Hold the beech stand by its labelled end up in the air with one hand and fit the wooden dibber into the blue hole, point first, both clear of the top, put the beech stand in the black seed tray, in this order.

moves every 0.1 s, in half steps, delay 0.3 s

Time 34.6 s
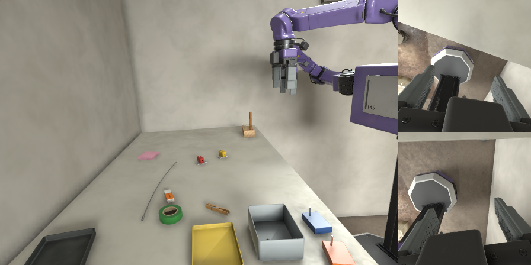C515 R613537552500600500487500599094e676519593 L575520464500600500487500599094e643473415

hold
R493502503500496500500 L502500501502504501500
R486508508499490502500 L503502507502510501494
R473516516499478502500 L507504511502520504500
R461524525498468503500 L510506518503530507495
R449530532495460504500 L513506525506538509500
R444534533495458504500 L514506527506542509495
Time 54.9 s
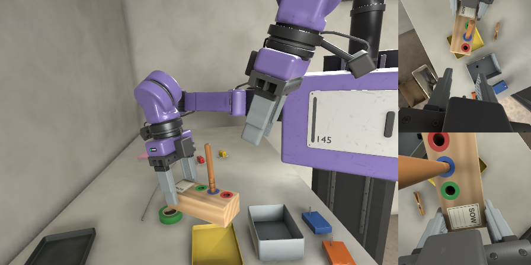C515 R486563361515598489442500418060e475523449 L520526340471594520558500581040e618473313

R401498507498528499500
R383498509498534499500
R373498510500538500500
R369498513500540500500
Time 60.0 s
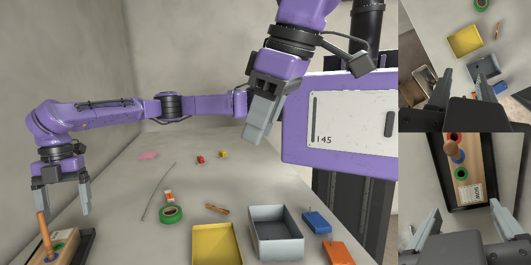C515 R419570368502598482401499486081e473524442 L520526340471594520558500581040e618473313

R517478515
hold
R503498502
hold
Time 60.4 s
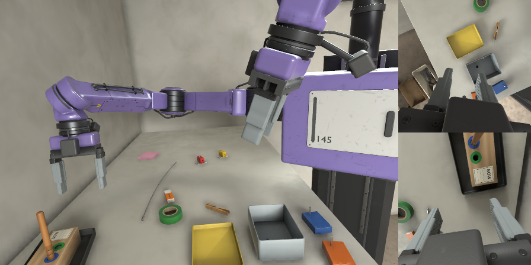C515 R426560374502598482401499486081e475522449 L520526340471594520558500581040e618473313

hold
hold
hold
hold
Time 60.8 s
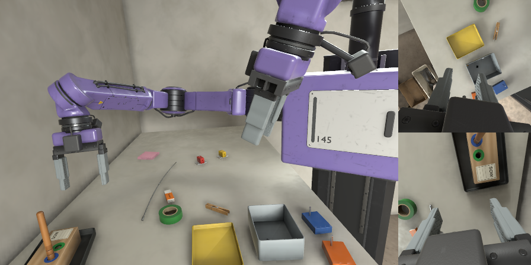C515 R426560375503598483401500486081e475522449 L520526340471594520558500581040e618473313

hold
hold
hold
hold
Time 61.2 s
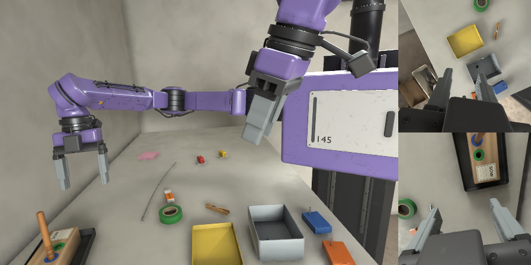C515 R426560375503598483401500485081e475522449 L520526340471594520558500581040e618473313

hold
hold
hold
hold
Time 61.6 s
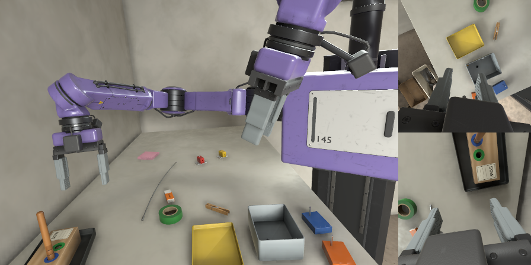C515 R426560375503598483401500485081e475522449 L520526340471594520558500581040e618473313

done
